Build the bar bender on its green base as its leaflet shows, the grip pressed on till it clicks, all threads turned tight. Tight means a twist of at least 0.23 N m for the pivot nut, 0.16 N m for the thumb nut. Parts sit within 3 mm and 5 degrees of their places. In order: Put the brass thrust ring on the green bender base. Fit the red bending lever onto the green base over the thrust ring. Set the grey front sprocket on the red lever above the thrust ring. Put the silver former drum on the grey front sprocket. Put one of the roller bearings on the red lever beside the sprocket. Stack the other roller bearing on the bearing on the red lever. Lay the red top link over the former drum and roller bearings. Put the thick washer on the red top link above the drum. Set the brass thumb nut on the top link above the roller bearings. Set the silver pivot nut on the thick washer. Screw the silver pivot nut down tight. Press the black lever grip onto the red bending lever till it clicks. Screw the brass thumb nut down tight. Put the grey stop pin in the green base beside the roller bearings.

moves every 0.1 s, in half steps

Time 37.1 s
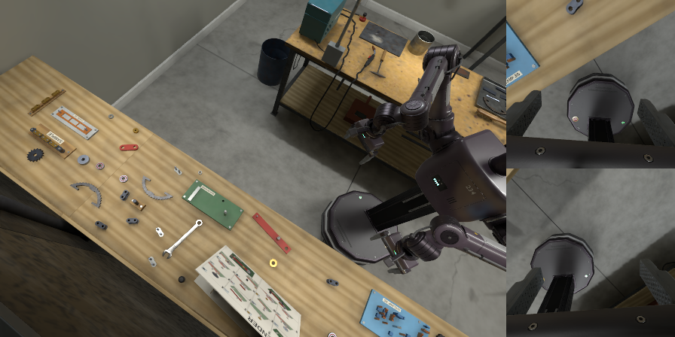C564 R626705372500600500463500593110e680636425 L647729276500600500463500593110e717648249

R503498499 L503498499
R503496499 L503496499
R504490500e495490496 L502490501e496492503
R504480502e495480496 L504480502e495482502
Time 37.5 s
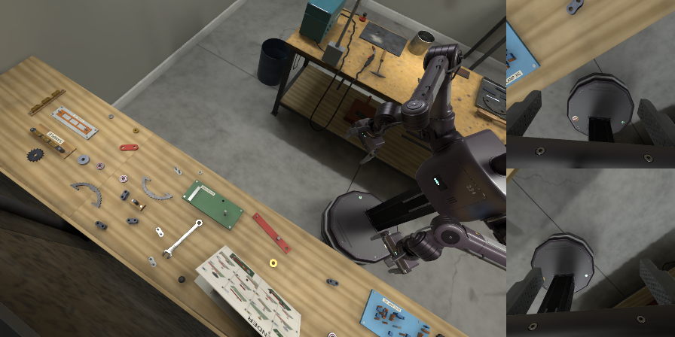C564 R626704372500600500463500593110e681635425 L647728276500600500463500593110e717647249

R502472501e495472496 L504472500e496474500
R503464499e495466496 L503464499e496466500
R503456499e496458494 L503456499e496460503
R503448499e498454490 L503450499e497456505
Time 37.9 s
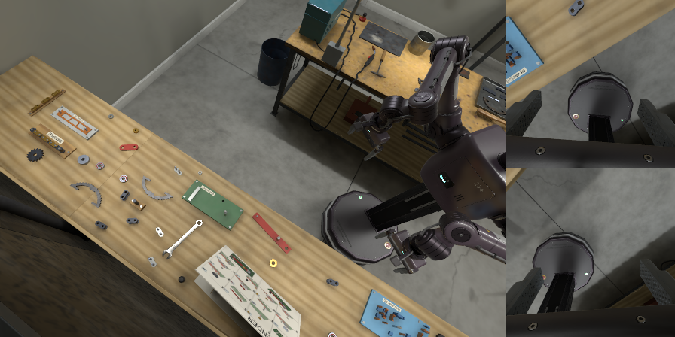C564 R625695372500600500463500593110e681628425 L647719276500600500463500593110e717640249

R504448500e500454491 L503448499e497456505
R504452500e499456493 L504452502e496458505
R503456499e496458494 L504456502e495460502
R502458501e494458495 L503458499e495462502
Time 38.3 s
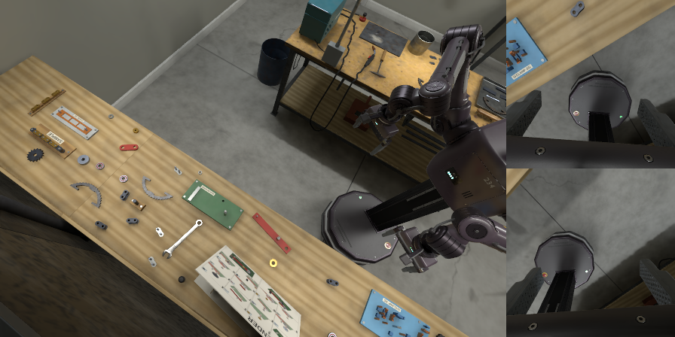C564 R626684372500600500463500593110e681618424 L647708277500600500463500593110e717630249

R502458501e495458496 L503458499e495460502
R503456499e496458494 L503458499e496460503
R503458499e495460496 L503460499e496462503
R504462500e495462496 L504462500e495462502
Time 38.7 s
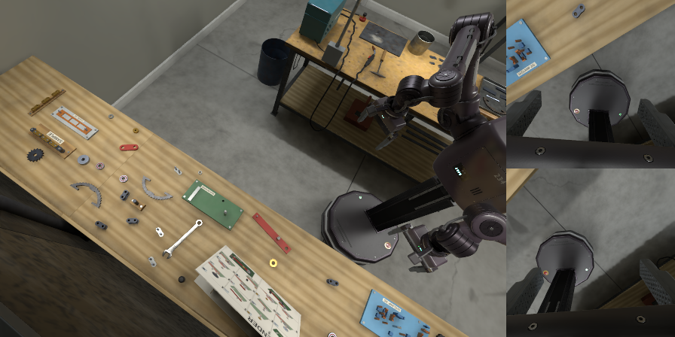C564 R625675372500600500463500593110e681609424 L647700276500600500463500593110e717621249

R504460500e496460494 L504458500e495462502
R503458499e496460494 L503458499e495462502
R503460499e494460495 L503460499e495462502
R503460499e494460495 L503460499e495460502
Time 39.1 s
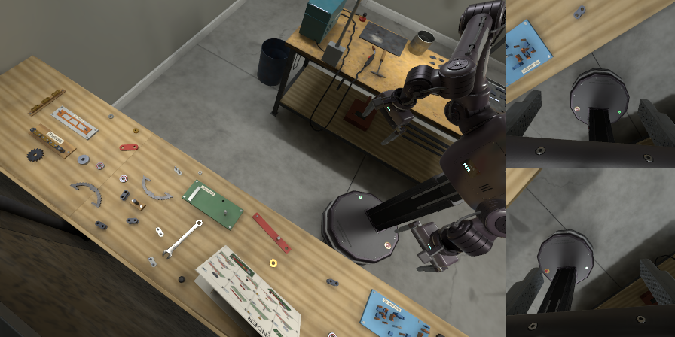C564 R625667372500600500463500593110e681600424 L647691276500600500463500593110e717612249

R504456500e496458494 L502458501e496460503
R504458500e495460496 L504460502e495462502
R504456500e496458494 L504456500e496460503
R503456499e496458494 L503456499e496460503
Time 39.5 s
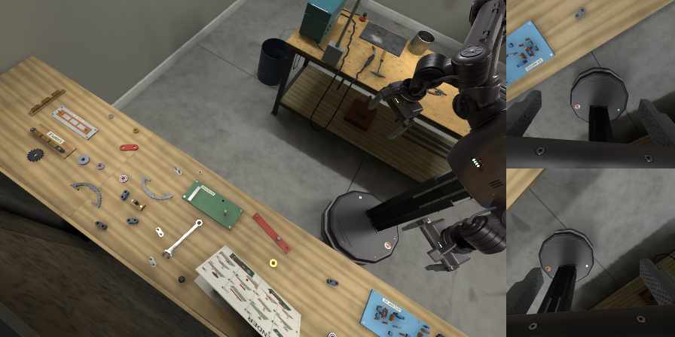C564 R626657372500600500463500593110e681591424 L647681277500600500463500593110e717603249

R503460499e494460495 L503460499e495462502
R503460499e494460495 L504460500e495462502
R502458501e496458494 L503456499e496460503
R504456502e496458494 L503456499e496460505
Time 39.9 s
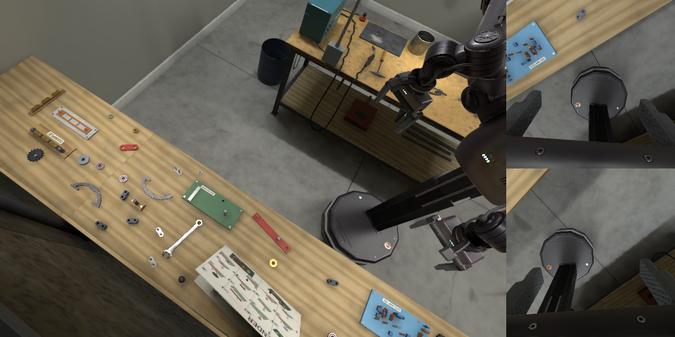C564 R625648372500600500463500593110e681582424 L647672276500600500463500593110e717594249

R504458500e495460496 L504460500e495462502
R504462500e494460495 L504462500e495462502
R504468500e492462498 L504468500e493464501
R503476499e490470497 L503476499e493470501
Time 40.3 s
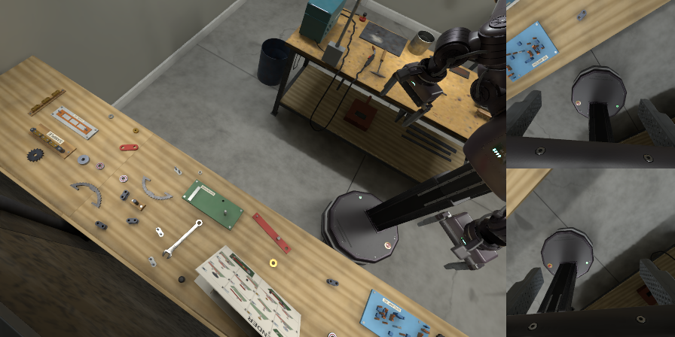C564 R626641372500600500463500593110e681573425 L647665276500600500463500593110e717585249

R503484499e493482497 L502486501e493484501
hold
hold
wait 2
L504496500
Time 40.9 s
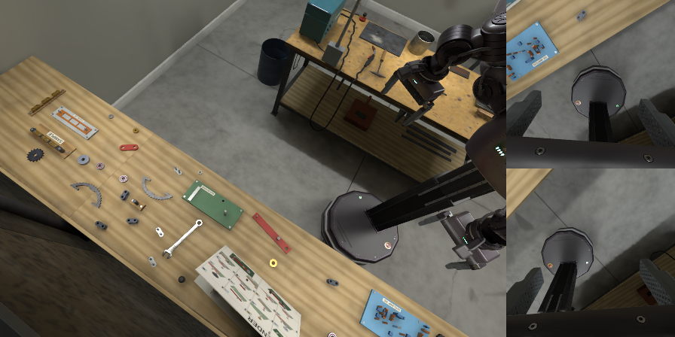C564 R625640372500600500463500593110e681571425 L647664277500600500463500593110e717583248

L504498500
L501504503502504501500
L499512506502508501500
L500520509502510501500
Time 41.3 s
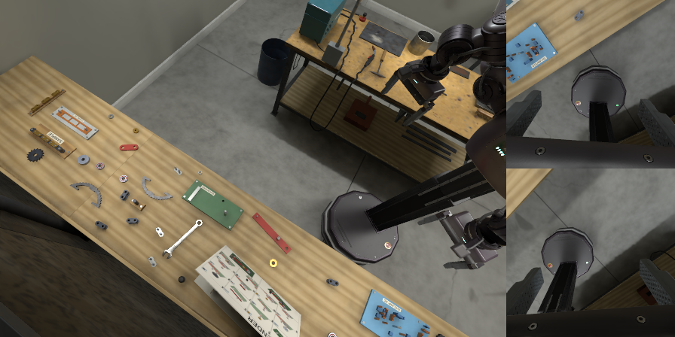C564 R626640372500600500463500593110e680571425 L647665277500600501466499594110e716584248

L500528513504514502500e485524490
L498532517505518503500e482530487
L499538520505520503500e479532488
L499542524505522503500e479536488
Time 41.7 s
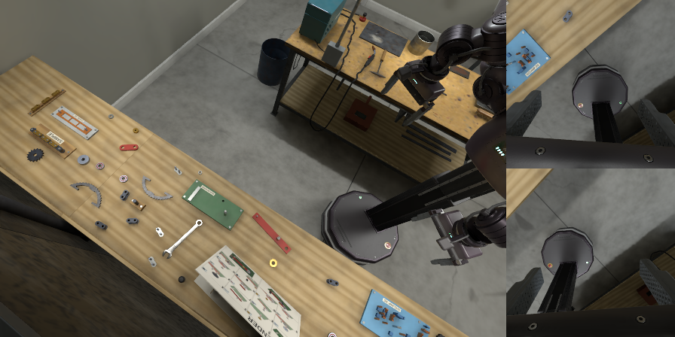C564 R625640372500600500463500593110e681571425 L646673281499600504478496598110e713589245

L500548529506526505500e480540486
L498552532510528507500e482546482
L500554538512528508500e481554480
L500556542511528510500e480558482
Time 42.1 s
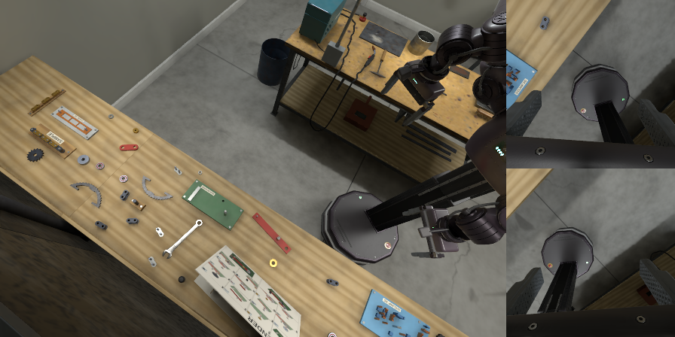C564 R626640372500600500463500593110e681571425 L645684288496599511499489599110e710599241

L501556545513530511500e484560481
L503558548514530513500e487568481
L504556553515530516500e492570479
L505552554516528519500e495576482
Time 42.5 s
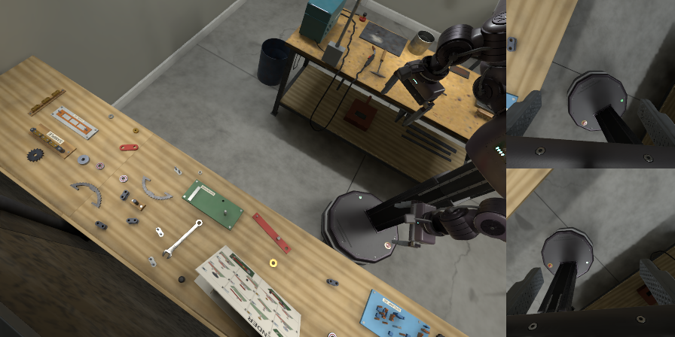C564 R625640372500600500463500593110e681571425 L645697299491597522523480595110e707613237

L505550554516526519500e500578482
L505546554515524520500e504580482
L506542552516520523500e511584486
L506538547513516524500e518584486
